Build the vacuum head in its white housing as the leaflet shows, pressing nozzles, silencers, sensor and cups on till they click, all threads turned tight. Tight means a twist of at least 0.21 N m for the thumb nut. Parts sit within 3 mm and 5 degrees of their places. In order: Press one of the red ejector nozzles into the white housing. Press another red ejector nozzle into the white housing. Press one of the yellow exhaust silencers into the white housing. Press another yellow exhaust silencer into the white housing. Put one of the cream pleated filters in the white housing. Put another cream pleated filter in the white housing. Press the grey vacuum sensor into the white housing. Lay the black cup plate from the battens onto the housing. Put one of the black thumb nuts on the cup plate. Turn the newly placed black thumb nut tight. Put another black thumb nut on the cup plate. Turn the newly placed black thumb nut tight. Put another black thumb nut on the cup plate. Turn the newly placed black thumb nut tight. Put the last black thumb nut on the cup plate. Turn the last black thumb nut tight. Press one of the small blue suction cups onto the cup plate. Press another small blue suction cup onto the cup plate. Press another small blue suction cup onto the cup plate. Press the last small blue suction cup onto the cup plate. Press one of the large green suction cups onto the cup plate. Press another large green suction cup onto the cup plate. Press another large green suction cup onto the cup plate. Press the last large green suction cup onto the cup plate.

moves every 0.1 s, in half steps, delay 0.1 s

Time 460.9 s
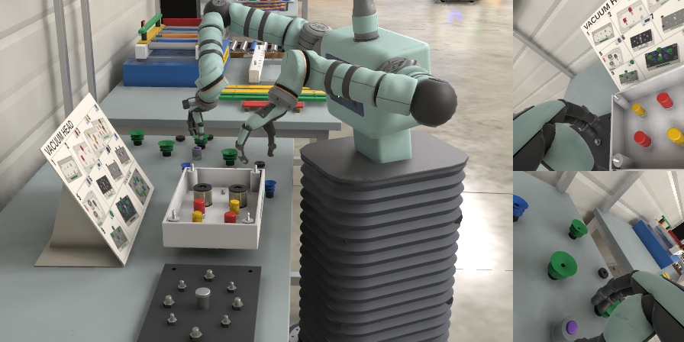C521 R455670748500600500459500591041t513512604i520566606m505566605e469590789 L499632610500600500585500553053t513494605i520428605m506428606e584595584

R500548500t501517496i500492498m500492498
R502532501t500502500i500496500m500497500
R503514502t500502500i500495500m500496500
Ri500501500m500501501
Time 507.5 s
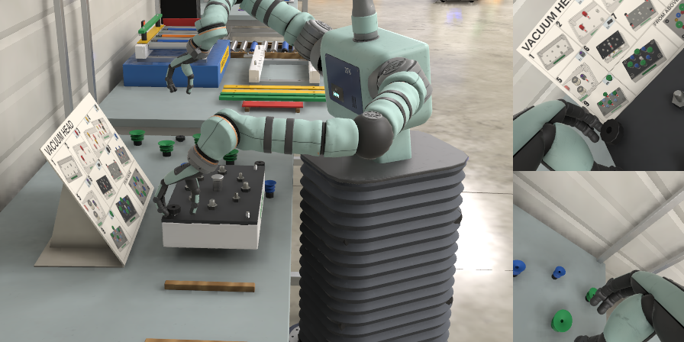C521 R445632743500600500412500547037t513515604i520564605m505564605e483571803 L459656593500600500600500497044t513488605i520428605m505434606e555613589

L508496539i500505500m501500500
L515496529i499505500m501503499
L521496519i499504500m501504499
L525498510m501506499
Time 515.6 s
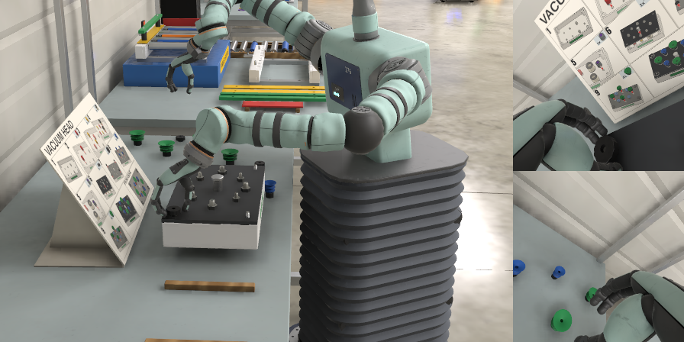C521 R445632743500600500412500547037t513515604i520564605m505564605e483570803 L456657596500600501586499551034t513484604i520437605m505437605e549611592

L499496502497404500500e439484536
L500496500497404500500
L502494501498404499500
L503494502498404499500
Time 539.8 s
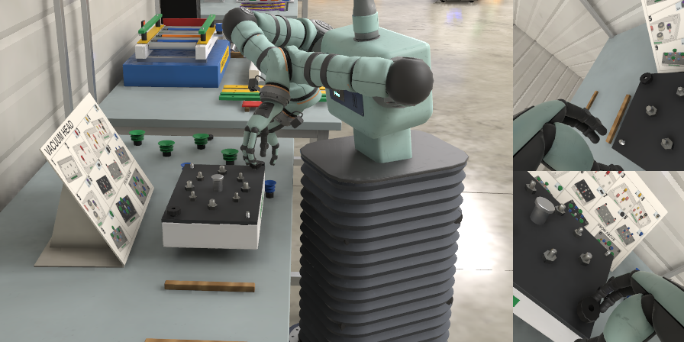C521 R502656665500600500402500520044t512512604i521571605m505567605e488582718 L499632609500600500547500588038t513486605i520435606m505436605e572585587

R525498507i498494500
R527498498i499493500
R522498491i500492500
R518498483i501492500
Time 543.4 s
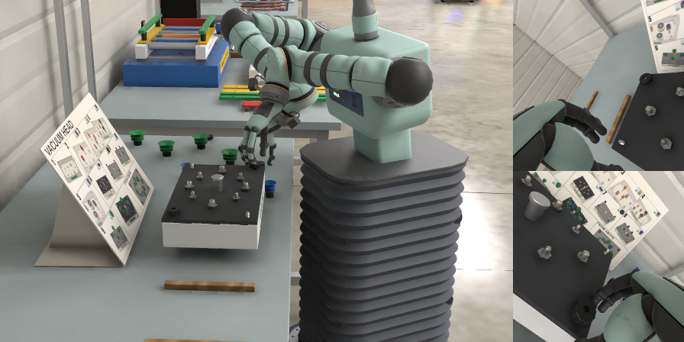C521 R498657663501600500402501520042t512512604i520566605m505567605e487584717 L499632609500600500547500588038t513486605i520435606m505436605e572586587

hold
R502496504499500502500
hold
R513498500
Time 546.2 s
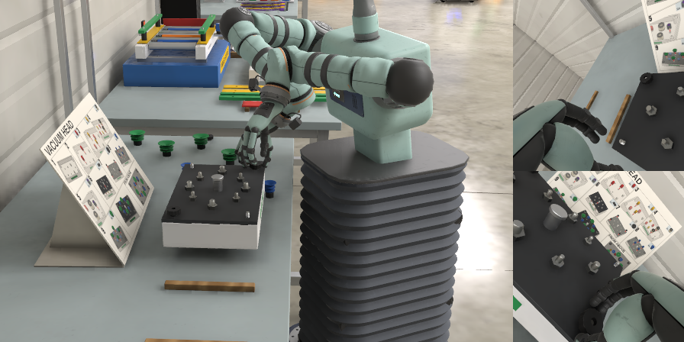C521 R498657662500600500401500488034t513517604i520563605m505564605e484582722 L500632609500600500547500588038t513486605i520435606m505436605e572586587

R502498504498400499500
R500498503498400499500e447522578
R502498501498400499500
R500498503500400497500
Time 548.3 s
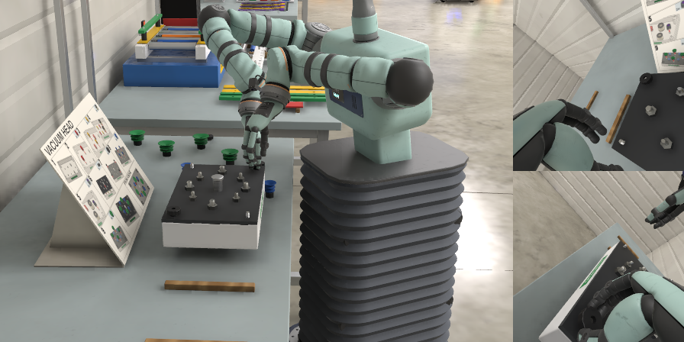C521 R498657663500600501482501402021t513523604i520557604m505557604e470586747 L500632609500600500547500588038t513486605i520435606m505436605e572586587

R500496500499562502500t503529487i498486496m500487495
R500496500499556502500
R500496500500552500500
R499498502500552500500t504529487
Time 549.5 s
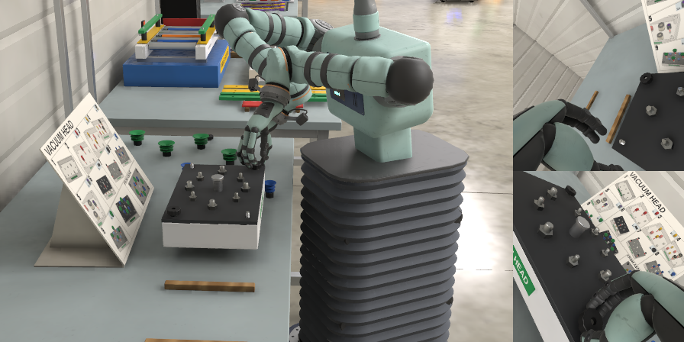C521 R498657662500600500401500485020t508523603i521555605m506557605e484582722 L500632609500600500547500588038t513486605i520435606m505436605e572585587

R499498504500530500500t512530487m499486494
R499496504500512500500
hold
Rt514530486i496487495
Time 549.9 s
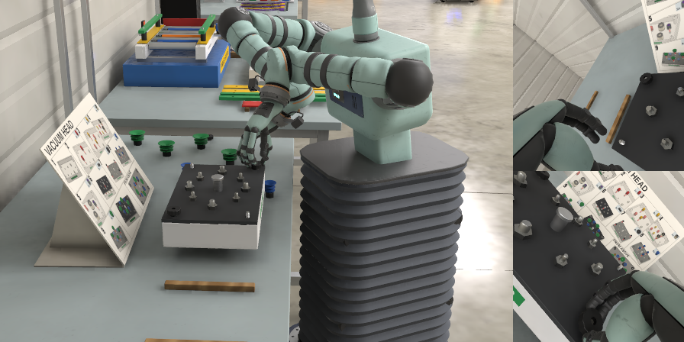C521 R498657662500600500400500499019t507523603i522555605m505556604e485583720 L499632609500600500547500588038t513486605i520435606m505436605e572586587

R500496503500504500500
R500496503500522500500t515530486
R499496502500542500500
R499496502500552500500
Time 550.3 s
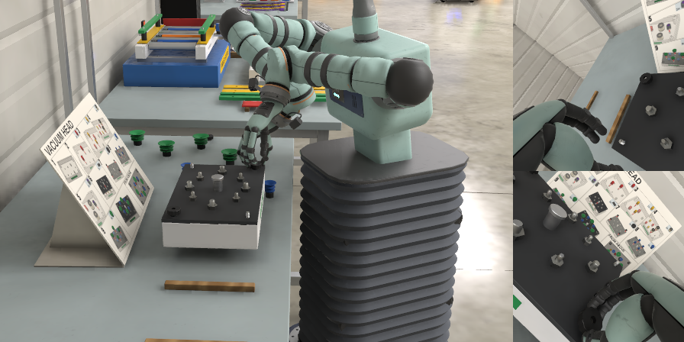C521 R498657663500600499401500515019t508524603i520555605m505556604e487583718 L499632609500600500547500588038t513486605i520435606m505436605e572586587

R499496502500554500500
R500496500500554500500t516530486
R500496500500550500500
R499496502500532500500t519529486
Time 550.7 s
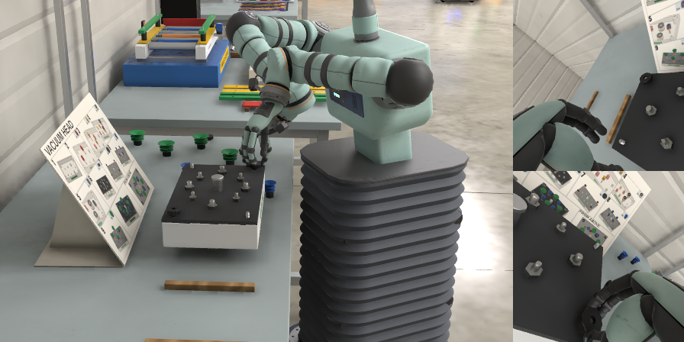C521 R498657663500600500414500551018t506524603i520555604m506556604e491585713 L499632609500600500547500588038t513486605i520435606m505436605e572586587

hold
Rt521530485
hold
R500496500501504498500
R500496500501516498500
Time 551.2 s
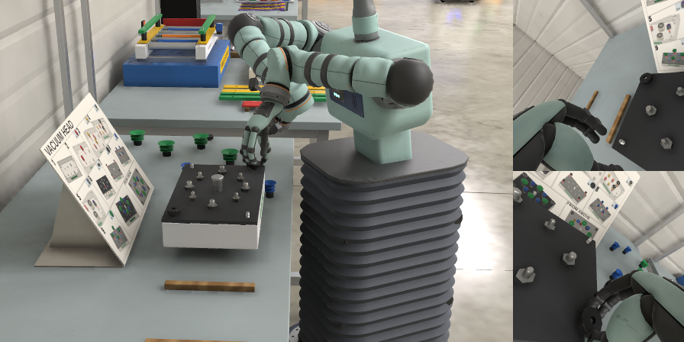C521 R498657663499600500416500555018t506525603i521555604m506556604e492586712 L500632609500600500547500588038t513486605i520435606m505436605e572586587

R499496502500528500500
R499496502500534500500
R500496500498534499500i497486495m499487494
R500496500498524499500
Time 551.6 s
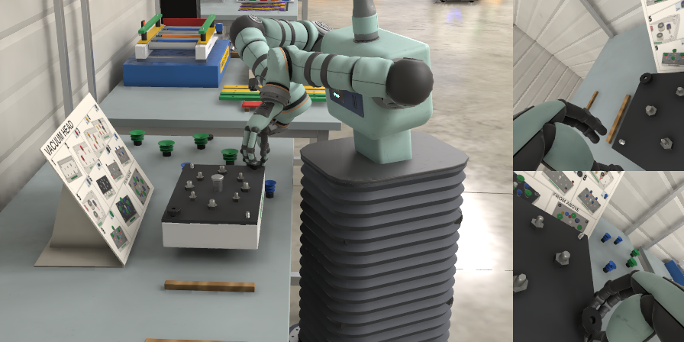C521 R498657663500600501428499570018t505525603i521555604m506556604e493587711 L500632609500600500547500588038t513486605i520435606m505436605e572586587

hold
hold
R499496502500502500500i496485495
R499496502500498500500t514523491i497488496m499489495e497508500
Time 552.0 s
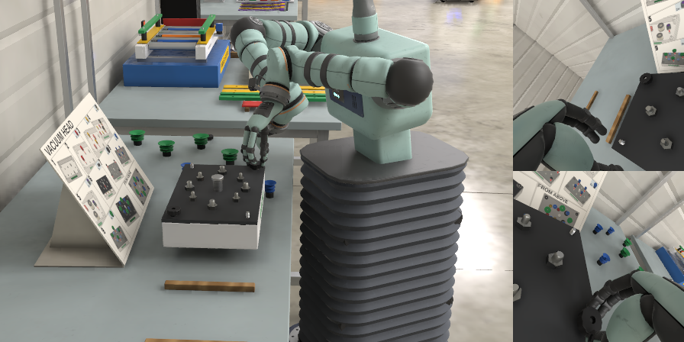C521 R498657663500600500433500574018t505525602i521555604m506556604e493588710 L499632609500600500547500588038t513486605i520435606m505436605e572586587

R499496502500476500500t507508499i499496499m499496499
R499496502498452499500t500499500i500501500m500501500
R499496502498440499500t501499500
R500496500500440500500t501499500i500502500m501502500
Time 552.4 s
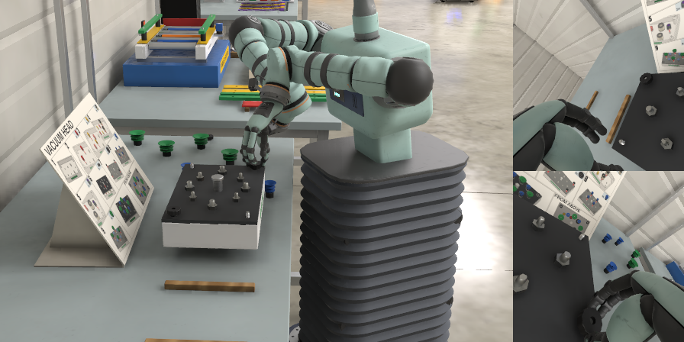C521 R498657663500600500417500555021t504522603i521556605m505556604e491585713 L499632609500600500547500588038t513486605i520435606m505436605e572586587

R502496501500462500500t500499500i500502500m500503500
Rt501495500i500506500m500506500
Rt504491500i500508500m500509500
Rt506493501i499506501m500507501
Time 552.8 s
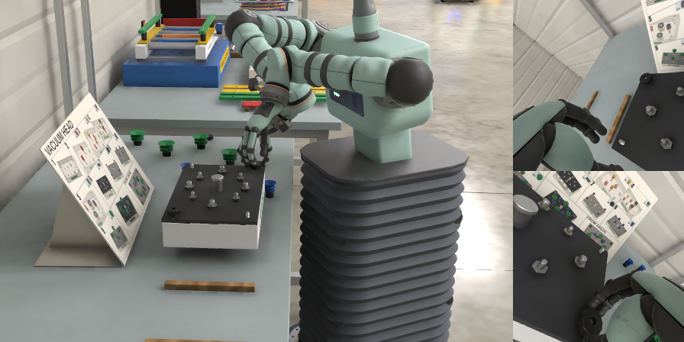C521 R498657662500600500406500535029t506519603i521560605m506561604e490584715 L499632609500600500547500588038t513486605i520435606m505436605e572586587

Rt505497501i499502501m500502501
Rt504500501
hold
R500498503
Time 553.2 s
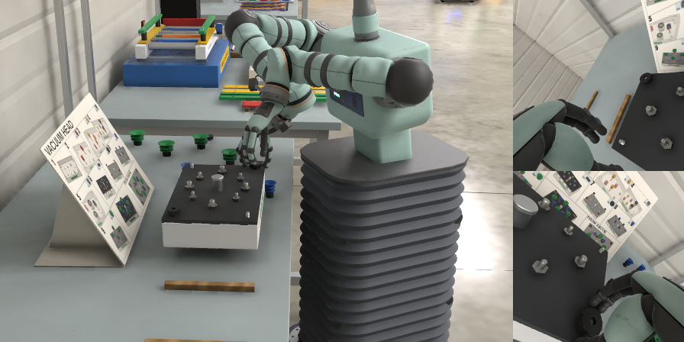C521 R498657662500600500406500535038t512514604i520564606m506565605e489584715 L499632609500600500547500588038t513486605i520435606m505436605e572586587

hold
R499498504
hold
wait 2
R502486501
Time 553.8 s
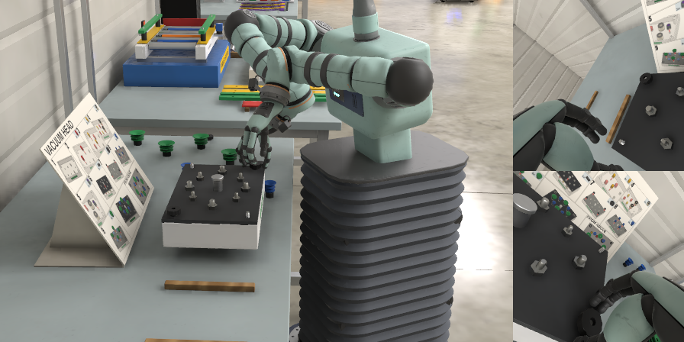C521 R497657663500600500406500535038t512514604i520564606m506565605e489584715 L499632609500600500547500588038t513486605i520435606m505436605e572586587

R500474503
R501468506
R498468509
R491470518e489486517
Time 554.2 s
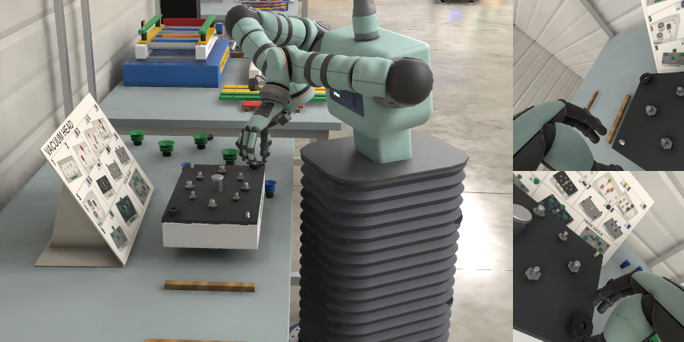C521 R497651663500600500406500535038t512514604i520564606m506565605e489580717 L499632609500600500547500588038t513486605i520435606m505436605e572586587

R483472532500502500500e481486528
R467474556e467482550
R450476578500504500500e457478573
R444480589e457480583
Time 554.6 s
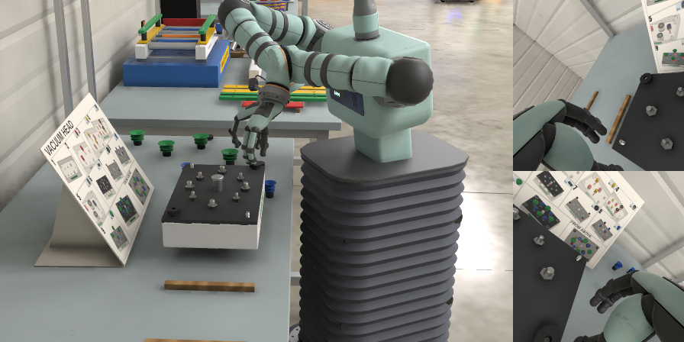C521 R490646674500600499407500536038t512514604i520564606m506565605e482575728 L499632609500600500547500588038t513486605i520435606m505436605e572585587

R446482590503504500500e460484588
R444480589503506500500
R444480589502506501500
R446478590502506501500
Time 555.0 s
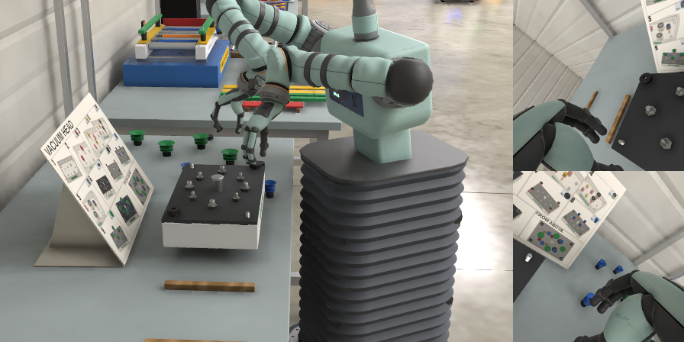C521 R477642693500600499408500539038t512514604i520564606m506565605e475571749 L499632609500600500547500588038t513486605i520435606m505436605e572586587

R446480590
R443480590501504498500
R443480590501506498500
R444480589502506501500
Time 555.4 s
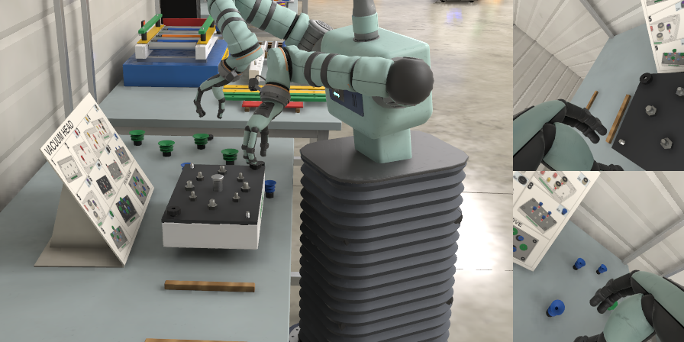C521 R465638712501600499409501542038t512514604i520564606m506565605e474568771 L499632609500600500547500588038t513486605i520435606m505436605e572586587

R444480589
R444480589502504501500
R449480587502506501500
R452482579
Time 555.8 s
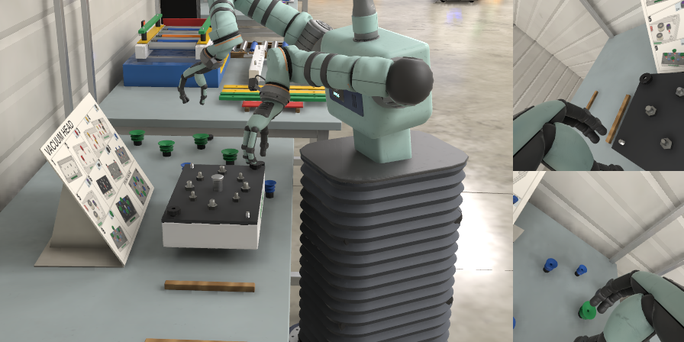C521 R452634731500600500411500546038t512514604i520564606m506565605e479568792 L499632609500600500547500588038t513486605i520435606m505436605e572586587

R456484570502504501500
R471488551
R484492531
R492494514
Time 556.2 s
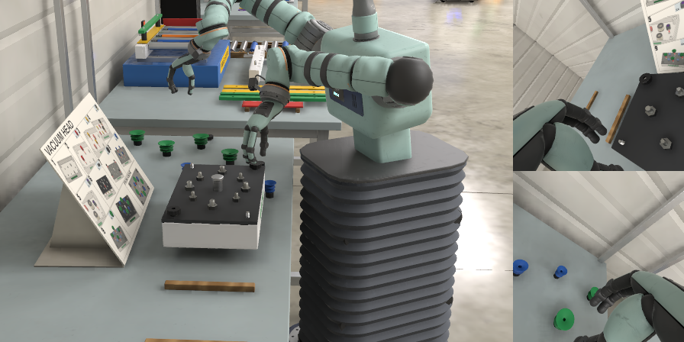C521 R445632743500600500412500547038t512514604i520564606m506565605e483569802 L499632609500600500547500588038t513486605i520435606m505436605e572586587

hold
hold
hold
hold
hold
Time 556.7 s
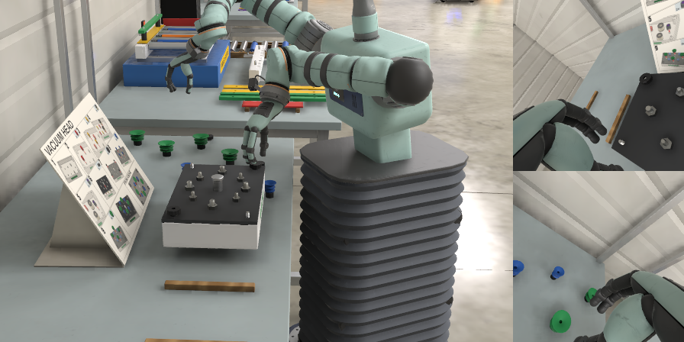C521 R444632743500600500412500547038t512514604i520564606m506565605e483570803 L499632609500600500547500588038t513486605i520435606m505436605e572586587

R503496500
R504496498
hold
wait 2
B497498500
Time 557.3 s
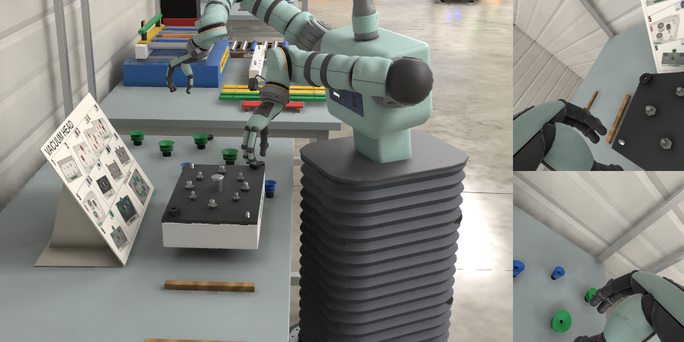C521 R445632743500600500412500547038t512514604i520564606m506565605e483569802 L499632609500600500547500588038t513486605i520435606m505436605e572586587

B486493500
B472487500
B461481501
B455478501
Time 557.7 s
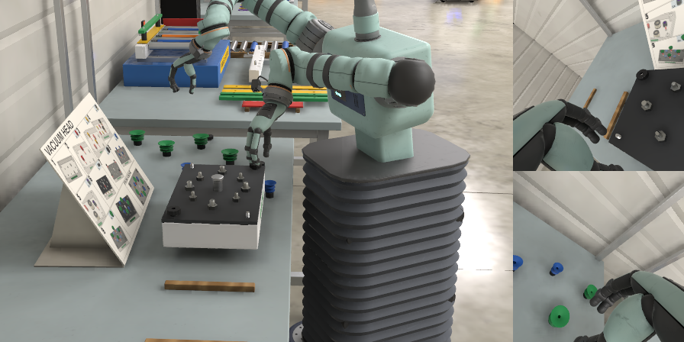C521 R450633748500600501412500547038t513514604i520564606m506565605e492569812 L505633615500600501547499588038t513486605i520435606m505436605e581585596

B453477500
B456479500
B465483500
B478489500
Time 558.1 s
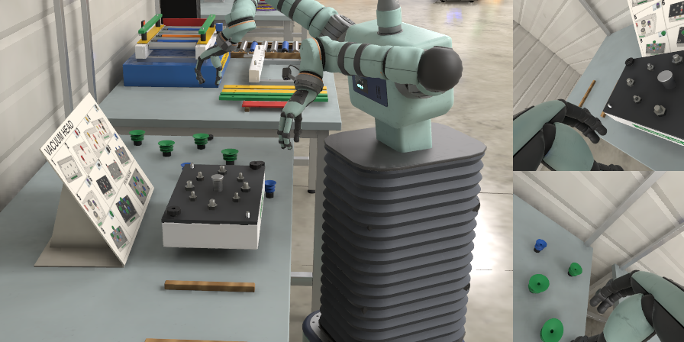C521 R466632767499600500412500547038t512514604i520564606m506565605e505569826 L521631633500600500547501588038t513486605i520435606m505436605e594586611

hold
hold
hold
hold
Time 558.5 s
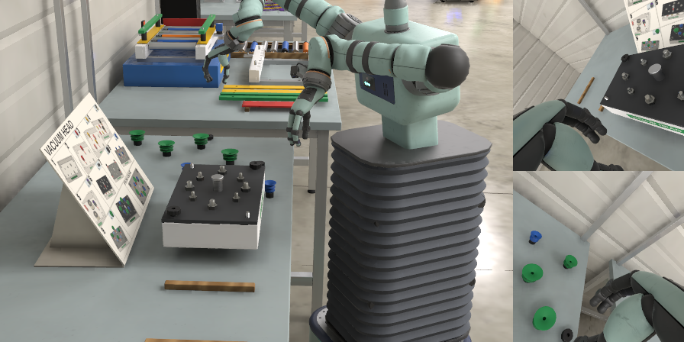C521 R468632769500600500412500547038t512514604i520564606m506565605e506570828 L522633635500600500547500588038t513486605i520435606m505436605e596586613

hold
hold
hold
hold
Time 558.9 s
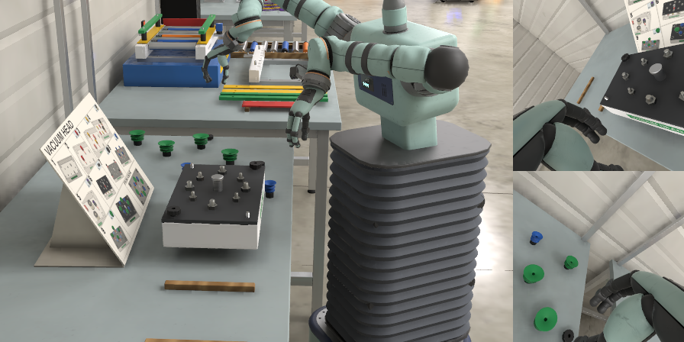C521 R468632769500600500412500547038t512514604i520564606m506565605e507569828 L523632635500600500547500588038t513486605i520435606m505436605e596586613

hold
hold
L500500513500502500500t500503500i500497500m500496500
L498504529500504500500
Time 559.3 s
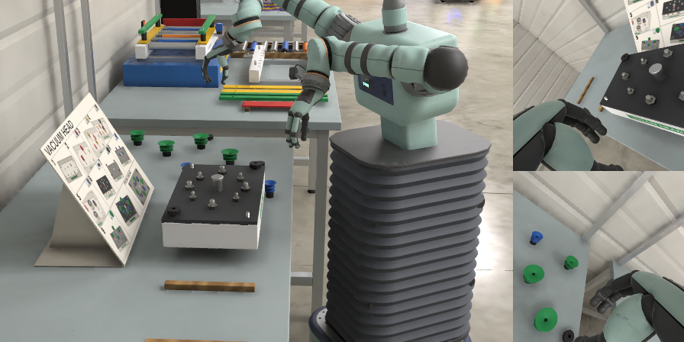C521 R468632769500600500412500547038t512514604i520564606m506565605e507569828 L523632635500600500547500588038t513486605i520435606m505436605e595586613

L492514550500506500500t500503500i500497500
L486524567500510500500
L481530584500516500500
L479532593500518500500
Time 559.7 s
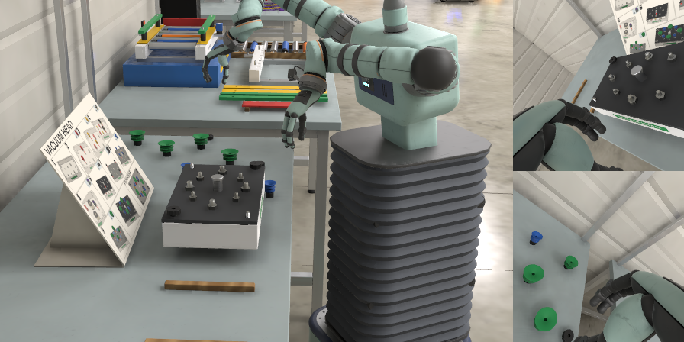C521 R468632769500600500412500547038t512514604i520564606m506565605e506569828 L520637647500600500553500585044t513489605i520432606m505432605e584587616

L481532597500520500500
L481532597502520501500
L480534598502520501500
L481534597502520501500e421530550
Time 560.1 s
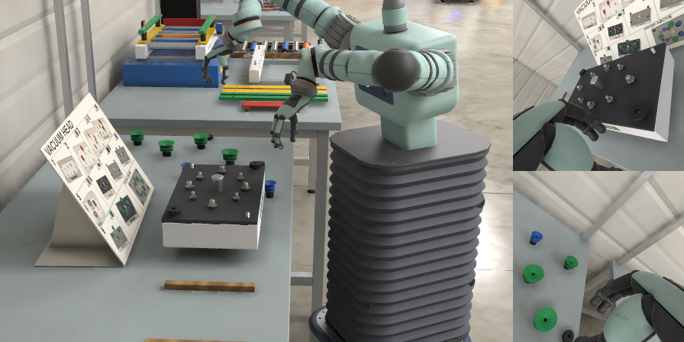C521 R468632769500600500412500547038t512514604i520564606m506565605e507569828 L515645668500600500565500576045t513489605i520432606m505432605e566590624

L480532595502520501500e427534552
L480534595500518500500e429534559
L480534595502518501500
L481534597502520501500
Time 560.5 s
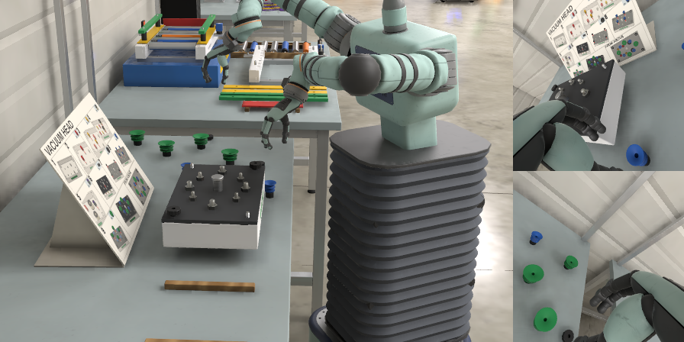C521 R468632769500600500412500547038t512514604i520564606m506565605e507569828 L510653689500600499575500566045t513489605i520432606m505432605e550596638

L482534595502520501500
L481534594502520501500e456548567
L479532593502520501500e462552569
L480532591502520501500e469550570
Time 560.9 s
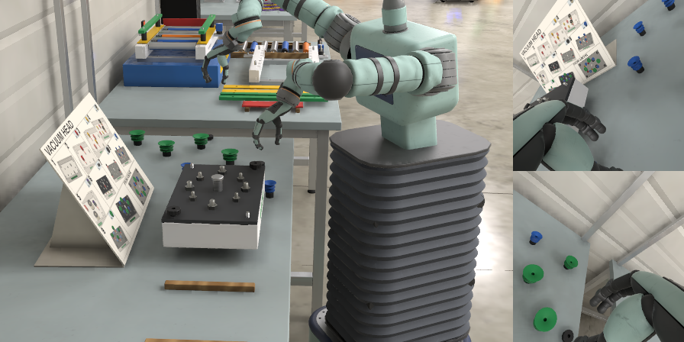C521 R468632769500600500412500547038t512514604i520564606m506565605e507569828 L505661711501600499584500554045t513489605i520432606m505432605e539605654

L483530585502518501500e477546566
L485524575502516501500e484542556
L490516553502512501500
L494510531
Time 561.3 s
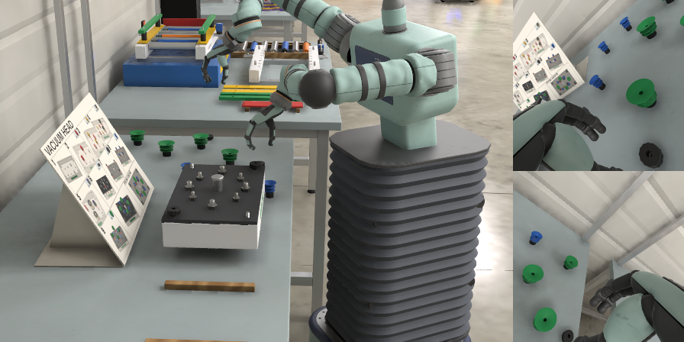C521 R468632769500600500412500547038t512514604i520564606m506565605e507569828 L501668729501600499590500543045t513489605i520432606m505432605e535613667

L499504512502502501500
hold
hold
L501496498502500501500
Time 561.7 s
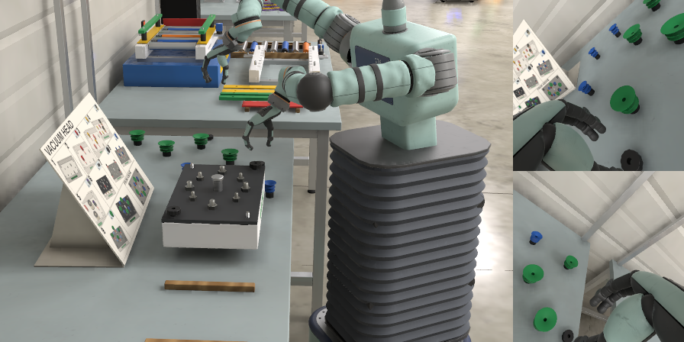C521 R468632769500600500412500547038t512514604i520564606m506565605e507569828 L500669731501600500591500542045t513489605i520432606m505432605e535614669

hold
hold
L504508498
L504522498t500496500i500503500m500503500
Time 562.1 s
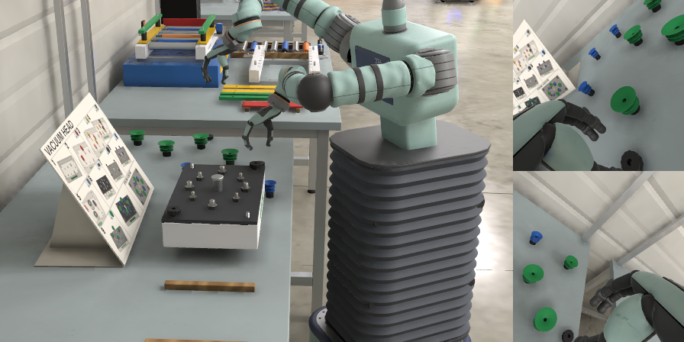C521 R468632769500600500412500547038t512514604i520564606m506565605e507569828 L500669731500600500591500542045t513489605i520432606m505432605e535614668

L506542499t500491500i500508500m500508500
L507554498t500497500i500501500m500501500
L505546496t500493499i500503499m500503499
L504530498t500497500i500505500m500504500
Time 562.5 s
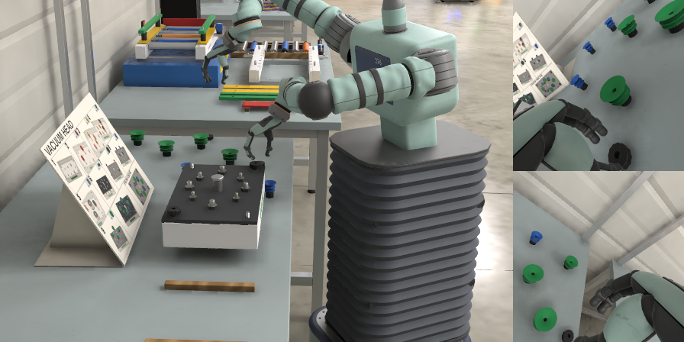C521 R468632769500600500412500547038t512514604i520564606m506565605e507569828 L500680731500600500591500542035t513484605i520436606m505436605e536621669

L503514500t500496500
L503502500t500497500i500505500m500504500
Lt500498500i500501500m500501500
Lt500494499i500503499m500503499
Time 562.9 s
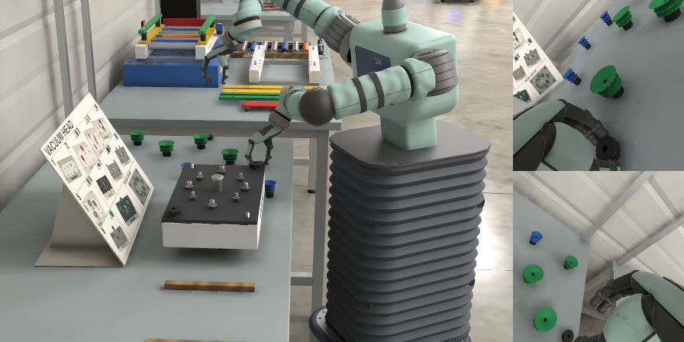C521 R468632769500600500412500547038t512514604i520564606m506565605e507569828 L501683731500600500591500542026t513480605i520442606m505441605e536623669

Lt500490498i500505499m500504499
Lt501490498i500506499m500504499
Lt501490498i499507499m500504499
Lm500504499
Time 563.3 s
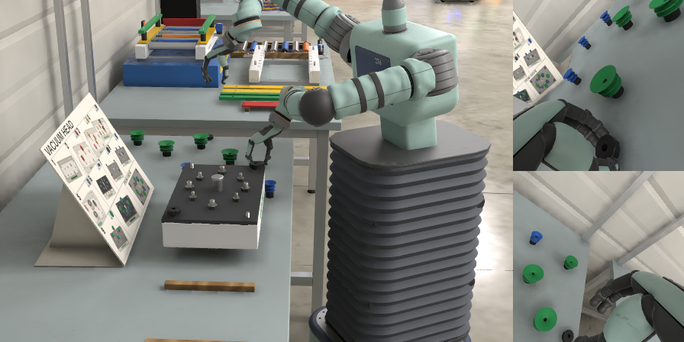C521 R468632769500600500412500547038t512514604i520564606m506565605e507569828 L501683731500600500591500542022t513477604i520442606m505443605e536623669

Lt501494499i499506499m500503500
hold
L503494500t501493498m500502499
L503484500
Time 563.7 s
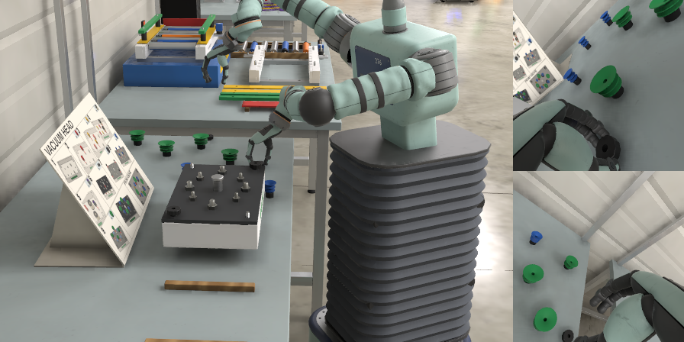C521 R468632769500600500412500547038t512514604i520564606m506565605e507569828 L501683731500600500591500542022t513478605i520443606m505443605e536623669

L502470497
L502444494500502500500
L503420487
L501410466
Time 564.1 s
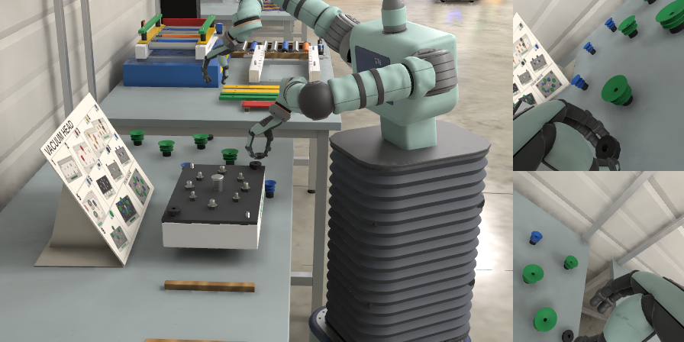C521 R468632769500600500412500547038t512514604i520564606m506565605e507569828 L501671730500600500591500541022t513478604i520443606m505443605e535615667

L500412444500502500500t502491498i499506498m500503499
L497424425t502490498
L497438412498502499500t502489497i499507498e535476418
L497450402498504499500
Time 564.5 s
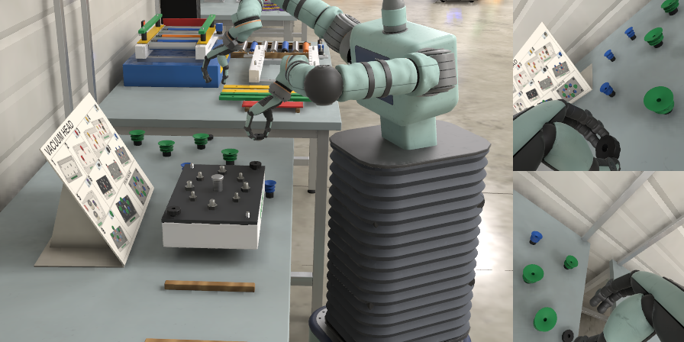C521 R468632769500600500412500547038t512514604i520564606m506565605e507569828 L500655715500600500592500539022t513478604i520443605m505444604e540605651

L498462398m500503499
L498472395500502500500
L496478394
L497484392498502499500
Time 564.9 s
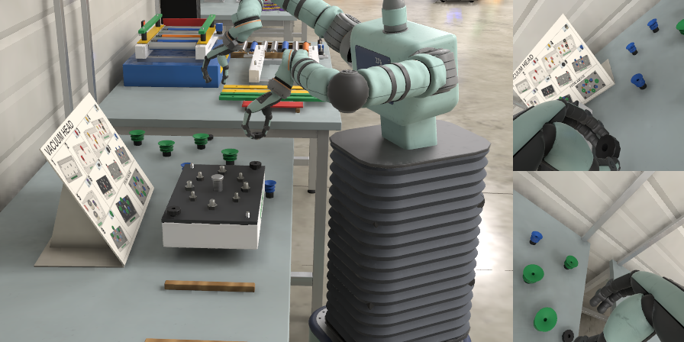C521 R468632769500600500412500547038t512514604i520564606m506565605e507569828 L499649692500600501593500537022t513478604i520443605m505444604e554605633

L497488392498502499500
L497490392499502502500
L497492392499502502500
L496494394500502500500e566514460
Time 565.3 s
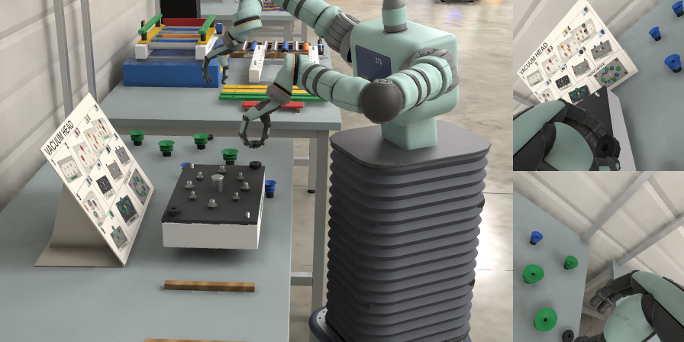C521 R468632769500600500412500547038t512514604i520564606m506565605e507569828 L498647668500600500594500535022t513478604i520443605m505444604e570606620

L496496394500502500500
L496496394
L496494394497502500500
L496494394
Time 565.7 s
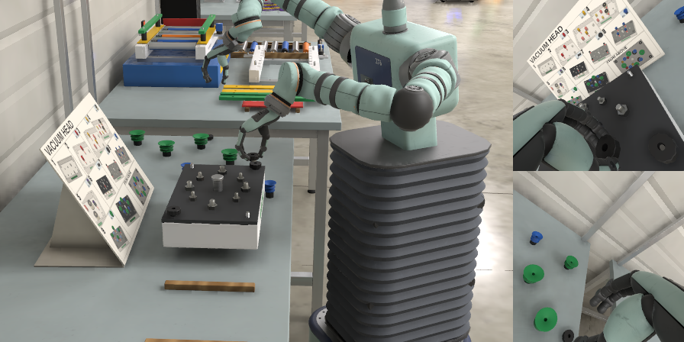C521 R468632769500600500412500547038t512514604i520564606m506565605e507570828 L497647644500600500594500534022t513478604i520443605m505444604e583607614

L498494395500502500500
L498496395500504500500
L496496394
L496494394499502502500
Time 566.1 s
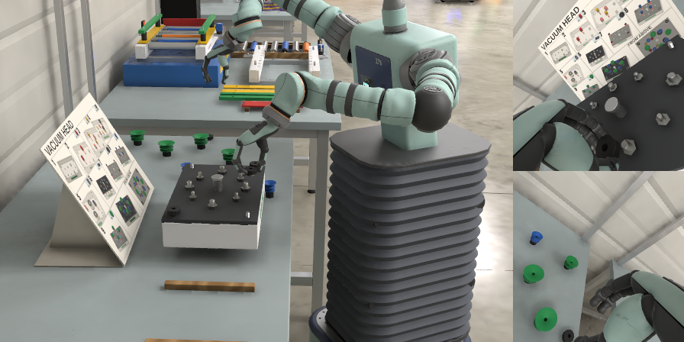C521 R468632769500600500412500547038t512514604i520564606m506565605e507570828 L496646620500600500595499531022t513478604i520443605m505444604e590607611

L498496395499502502500
L498494405499502502500
L499494416
L498496440497502500500t500490498
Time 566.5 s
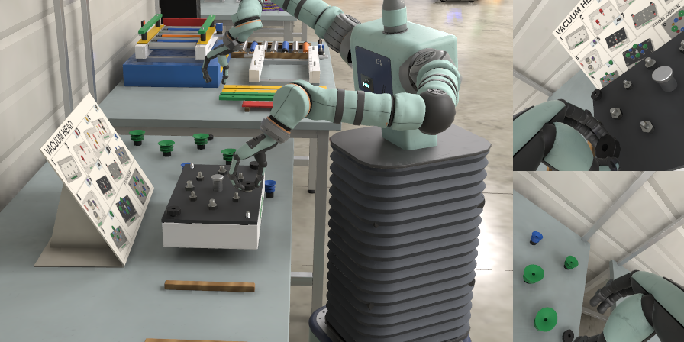C521 R468632769500600500412500547038t512514604i520564606m506565605e507570828 L495646598500600501595500530022t513478604i520443605m505444604e590608611

L498498466
L501496486
Lt501492498i499506498
Lt501493499i499505499m500502500
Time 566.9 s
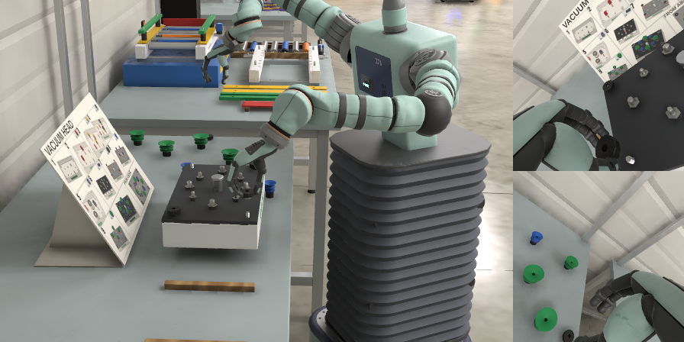C521 R468632769500600500412500547038t512514604i520564606m506565605e507570828 L495646593500600500596500529022t513478604i520443605m505444604e589609612

hold
hold
hold
L500496503
L501496506
